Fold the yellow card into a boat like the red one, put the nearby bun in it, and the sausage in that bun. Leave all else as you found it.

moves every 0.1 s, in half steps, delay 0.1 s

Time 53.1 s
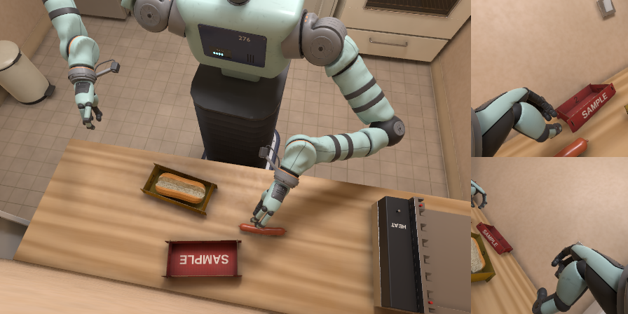C564 R404665352509582444513443419029t513511590i513568591m505537562e379599452 L505689299453582468518545588013t513473604i518450605m504446605e602679356

L389476552502510496500t500500501i500499500
L389482552513510495500t500499500
L389486552523510495500t500501500i500499500m500501500
L389488552529510493500t500501500e372498461
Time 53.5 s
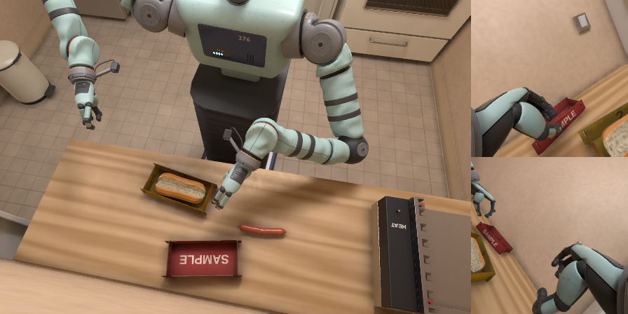C564 R404665352509582444513443419029t513511590i513568591m505537562e379599451 L480685310454585475525539589013t513473604i518449605m504447605e578688346

L390490550535510492500t500501500e373484467
L396492546539510492500e378480478
L421492537531508494500
L461494520517504496500
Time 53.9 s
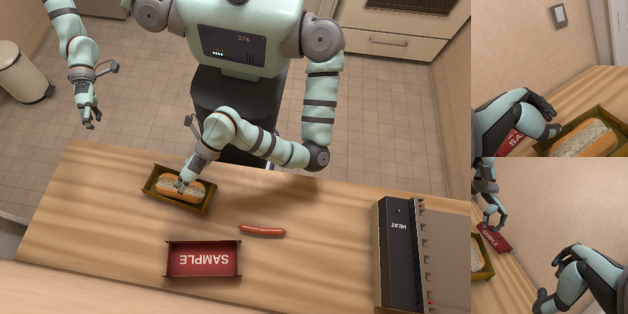C564 R404665352509582444512443419029t513511590i513568591m505537562e379599452 L457684321458591502533513593014t513474604i518448605m504447605e550686340

L489494507
hold
hold
hold
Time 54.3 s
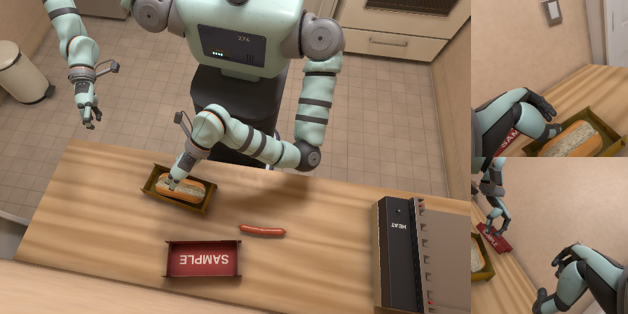C564 R404665352509582444513443419029t513511590i513568591m505537562e379599452 L453683323460591506534509594014t513474604i518448605m504447605e543684339

hold
hold
hold
L506498501
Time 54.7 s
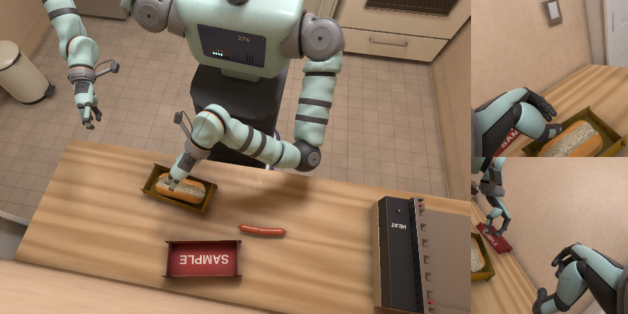C564 R404665352509582444512443419029t513511590i513568591m505537562e379599452 L453683323460591506534509594014t513474604i518448605m504447605e544684339

hold
hold
hold
L551504480485494506500t500506500i500494500m500494500
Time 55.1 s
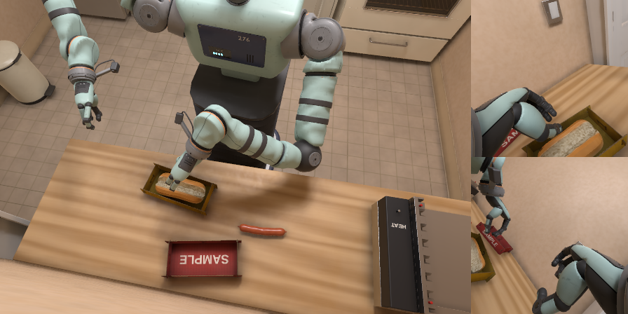C564 R404665352509582444513443419029t513511590i513568591m505537562e379599452 L454684322460591506534509594014t513474604i518448605m504447605e544684339

L597512459469488510500t500512500i500488500m500488500
L616516451469488510500t500512500i500488500m500488500
L616516451475488509500e627508531
L614516451487486507500i500496500e619494532
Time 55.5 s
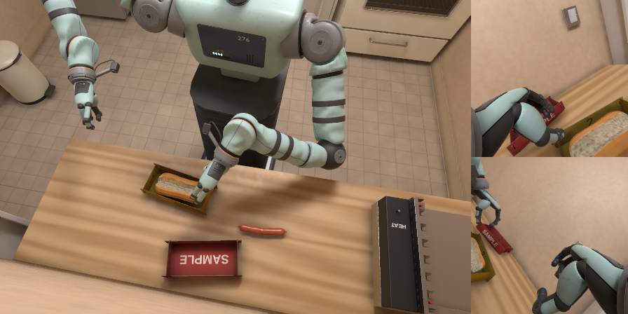C564 R404665352509582444513443419029t513511590i513568591m505537562e379599452 L473687313454587486526529592035t513484604i518437605m504437605e563689343

L611514448497486506500e609484533
L609516446510486503500e598472527
L609514444522486501500e586458522
L607514446530486499500e573448514
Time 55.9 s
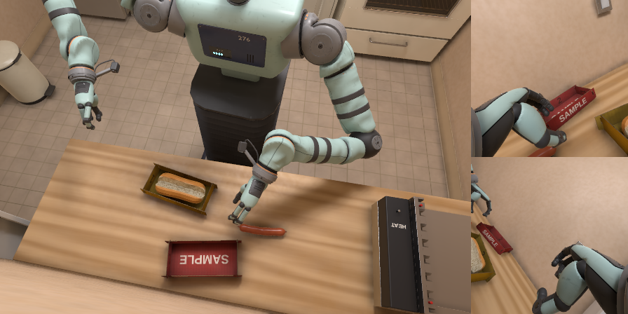C564 R404665352509582444513443419029t513511590i513568591m505537562e379599452 L497691301452586483515527595039t513486604i518434605m504435605e588685350

L598512451530488497500
L564504469520492498500
L525498489510496499500
L506498499
